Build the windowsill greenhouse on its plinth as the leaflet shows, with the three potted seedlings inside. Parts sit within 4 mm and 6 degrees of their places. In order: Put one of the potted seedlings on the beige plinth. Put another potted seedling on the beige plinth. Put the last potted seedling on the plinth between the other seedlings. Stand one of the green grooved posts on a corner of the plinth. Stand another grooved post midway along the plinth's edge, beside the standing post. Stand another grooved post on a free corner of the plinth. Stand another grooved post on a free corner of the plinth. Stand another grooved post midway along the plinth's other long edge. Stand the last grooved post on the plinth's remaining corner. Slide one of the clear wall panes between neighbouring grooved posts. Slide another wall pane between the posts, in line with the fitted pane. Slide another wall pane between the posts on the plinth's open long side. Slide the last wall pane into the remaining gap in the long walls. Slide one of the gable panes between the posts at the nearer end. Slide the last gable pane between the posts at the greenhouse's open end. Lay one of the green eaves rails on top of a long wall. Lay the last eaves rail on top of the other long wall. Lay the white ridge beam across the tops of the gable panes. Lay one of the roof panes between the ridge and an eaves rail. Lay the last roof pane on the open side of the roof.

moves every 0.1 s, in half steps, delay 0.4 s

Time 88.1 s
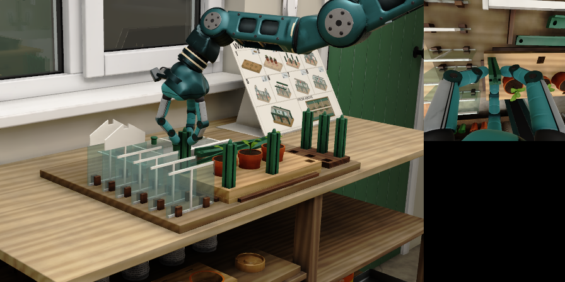C515 R488590598502599510595495529022t500479651i518510652m486508651e562525566

R499484498
R500468497
R507454499
R521450506
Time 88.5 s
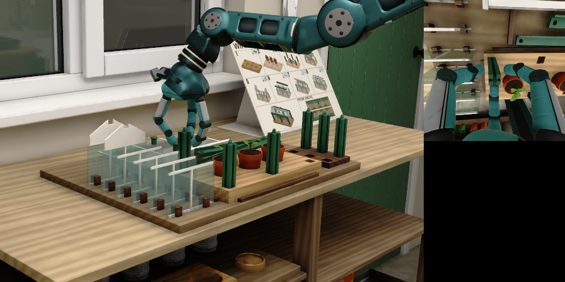C515 R488590598502599510595495529039t500471652i525514652m477514652e562525566

R549452524498500501500
R575458539
R589468551497502500500
R592478554
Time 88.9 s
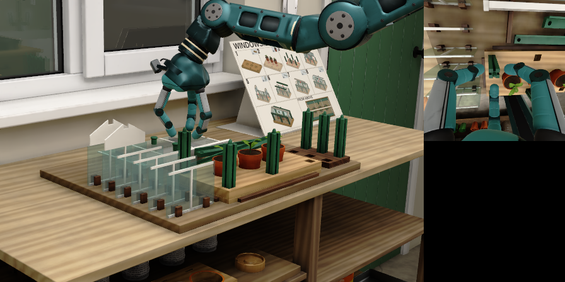C515 R489582598502599510595495530041t500471652i525514652m475514652e564527566

R593486555496500498500
R592490554
R593492555496500498500
R595494554
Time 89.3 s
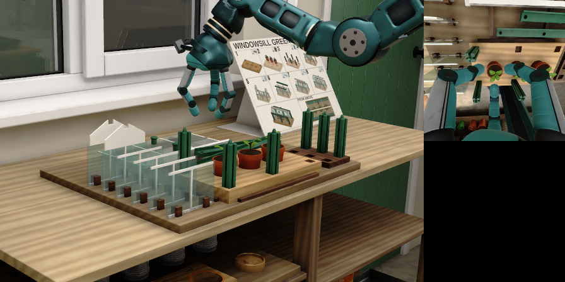C515 R503575605500600509596497529041t500471652i525514652m475514652e572534569

R595496554497500500500
R593498555496500501500
R593500555
R593502555496502498500
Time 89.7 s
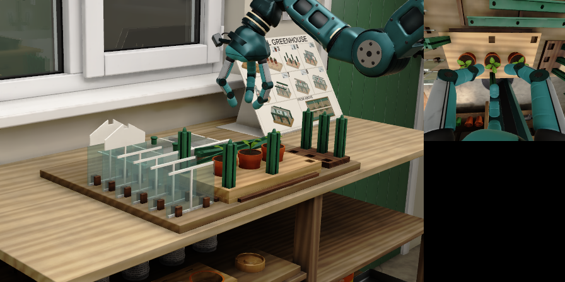C515 R523572617501600507596497529041t500471652i525514652m475514652e583539575

R592504554
R593506555497500500500
R593510555497500500500
R592514554497500500500
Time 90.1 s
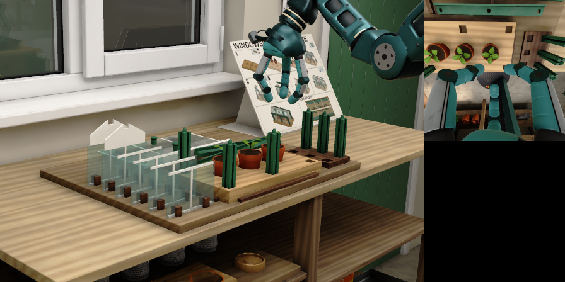C515 R543571629500600504596499529041t500471652i525514652m475514652e594542582

R586522553497500500500
R578532547
R554540530
R528538515
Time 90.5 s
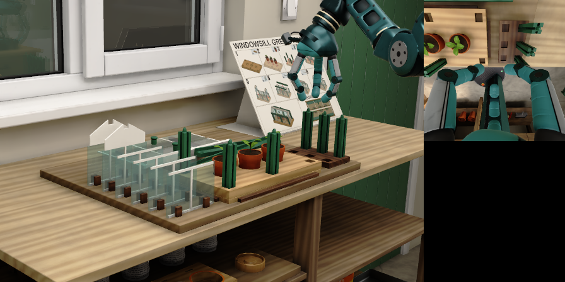C515 R564573641500600502596500529041t500471652i525514652m475514652e604540588

R509524505
R501508502
hold
hold
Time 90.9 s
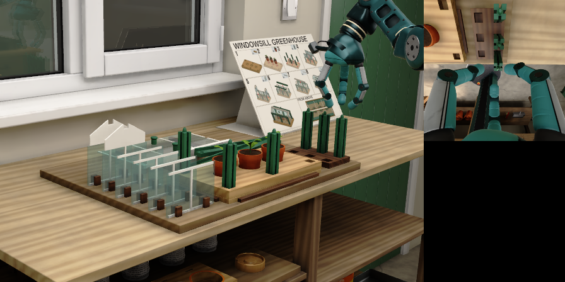C515 R580579650499600500596500529041t500471652i525514652m475514652e612538593

R500520500
R499538498
R499540498
R499532498
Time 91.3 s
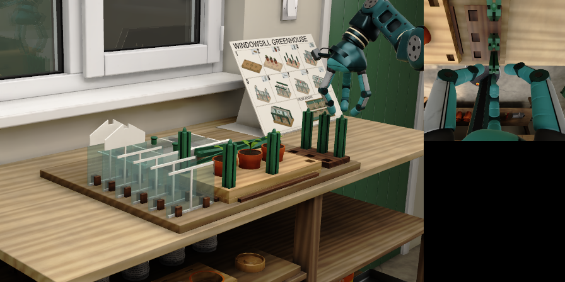C515 R581583651500600500596500529041t500471652i525514652m475514652e613539593

R502518499
R500506500
R500500500
hold
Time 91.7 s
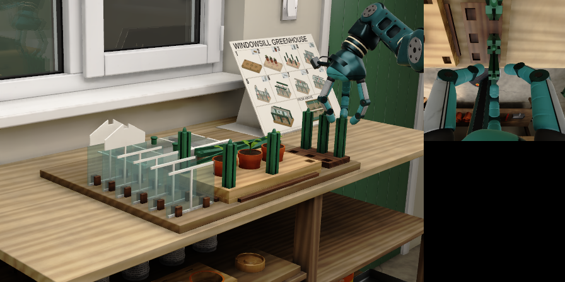C515 R581589651500600500596500529041t500471652i525514652m475514652e613540592

Rt500503500i499499500m502499500
Rt500508500i494496500m507496500
Rt500512500i491495500m510494500
Rt500512500i491495500m510494500
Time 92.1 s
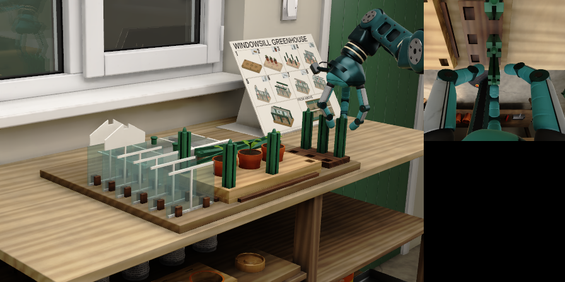C515 R581591651500600500596500529041t500471652i525514652m475514652e613540592

Rt500505500i490494500m506496500
Rt500500499i501500500m505497500
Rt500504498i496498498m503498498
Rt500511496i491495495m508495495
Rt500514494i485491492m512493492
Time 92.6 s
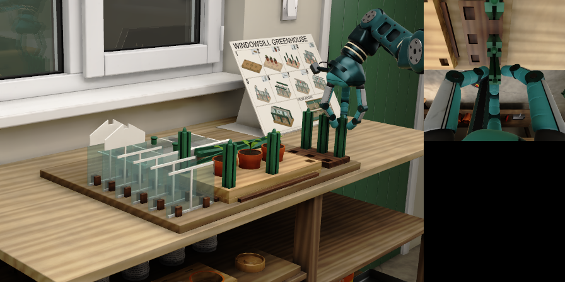C515 R581591651500600501596500529021t500482653i518510653m485509653e613540592

Rt500511495i488493494m509495495
Rm508495496
hold
hold
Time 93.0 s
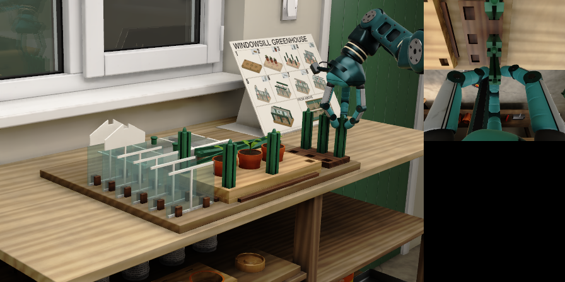C515 R581591651500600500596500529017t500483653i517510653m488507651e613540592

R500484500
R499466498
R495452494503500500500
R487450482506500501500
R468454456508500501500
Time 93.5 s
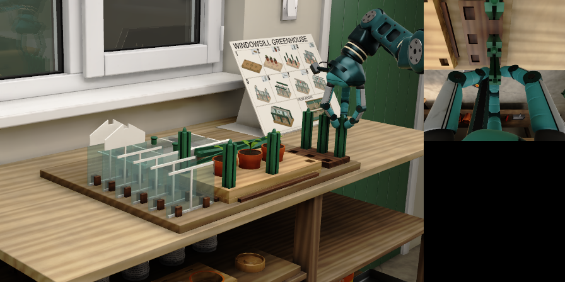C515 R581591651500600500596500529017t500483652i517510652m488507651e613540592

R449462433514500501500
R439476418517500502500t500511495i488492493
R435490413518500500500t500512494i486491492m509494494
R438506416517500502500t500514493i485490491m511493493
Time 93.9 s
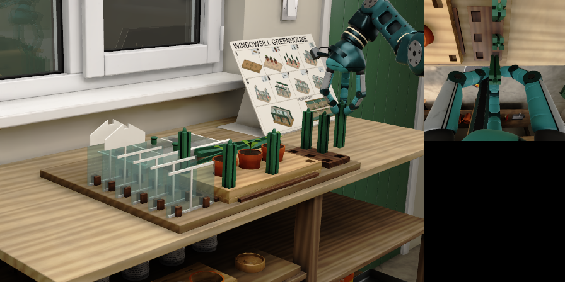C515 R578580647499600505596499529017t500483652i517510652m488507651e611543588

R444520427515500503500t500512495i487491493m509494495
R463532450511500501500t500510495i489492494m506496497
R481536474506500501500i489492494m506496497
R494524492i489492494m506496497
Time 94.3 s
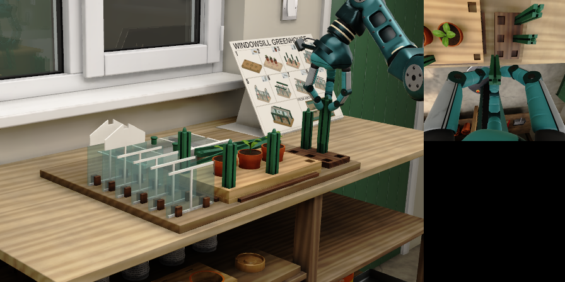C515 R566577631499599517596496528016t500483652i517510652m488507651e608551576

Ri489492494m506495496
Ri489492494
Ri489492494m506495497
Ri489492494m506495497
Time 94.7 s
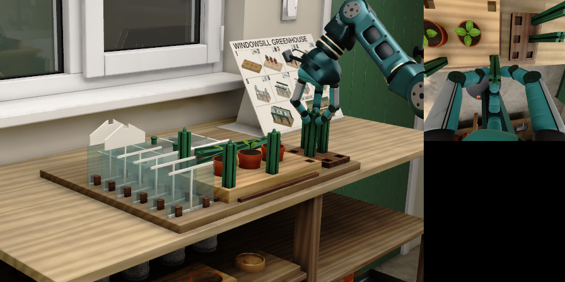C515 R559583622498597524596495528017t500483652i517510652m488507651e608557563

R502502496502496499500i489491494m506495497
R505504493502494499500i489491494m506495497
R505506496i489491494m506495497
R502506499500498500500i489491494m506495497
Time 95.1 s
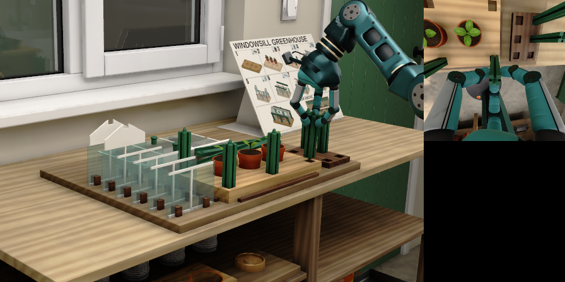C515 R559584622498597524596495528017t500483652i517510652m488507651e608557563

R500506497i490491494m506495497
R501504494i490491494m506495497
R499502493i490491494m506495497
R499500496497500500500i489491494m506495497
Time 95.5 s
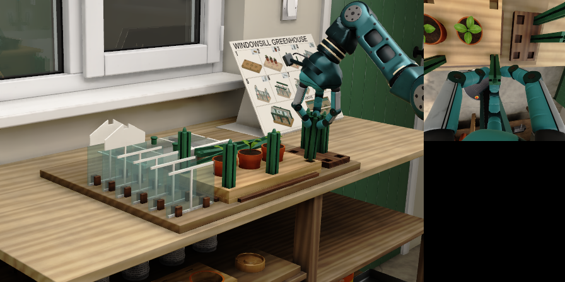C515 R560584621498597524595494531017t500483652i517510652m488507651e608558562

R499500508487500500500i489491494m506495497
R501502523476500499500i490491494m506495497
R500506531470500499500i490491493m506495496
R500506531472500500500i490491494m506495496
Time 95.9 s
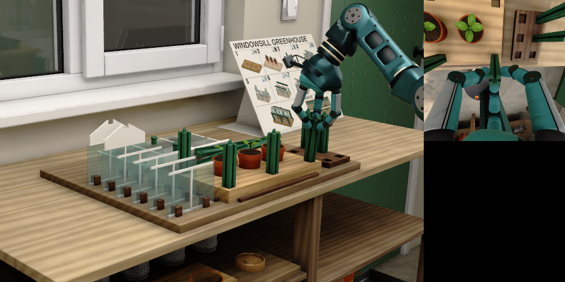C515 R560585620498597523595495531017t500483652i517510652m488507652e609558562

R500504518482500500500i490490494m506495496
R501500504494500499500t500511495i490490494m505495497
R500498497i490490494m505495497
Ri490490494m505495497
